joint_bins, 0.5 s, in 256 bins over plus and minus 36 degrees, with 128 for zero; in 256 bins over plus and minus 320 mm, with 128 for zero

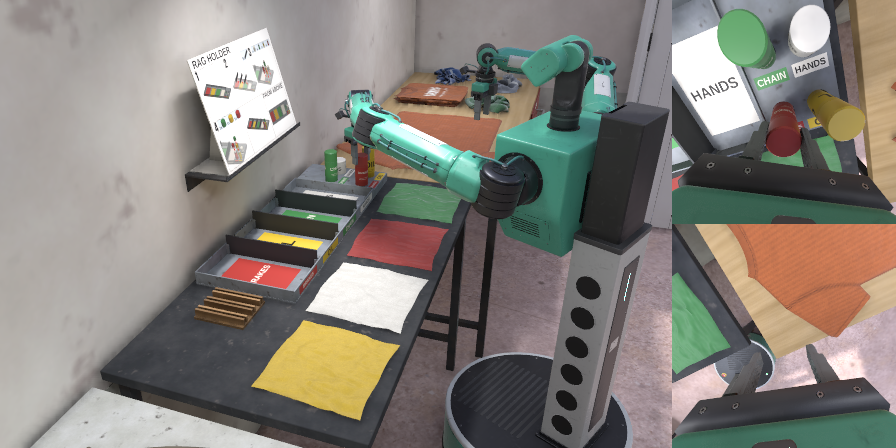R joints 116 63 -103 101 -77 98 -151, 553 -391 225, 0 0 -100, 16 -99 0, 63. L joints 101 5 -108 51 110 -83 39, 751 29 123, 1 -1 -100, -6 -100 1, 44. Torso joints 553. Base. Camera -642 1429 922, 65 -59 -47, -69 -73 -3

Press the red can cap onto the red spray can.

128 128 128 128 128 128 128 147 127 128 128 128 127 129 128 96 128 128 128 128
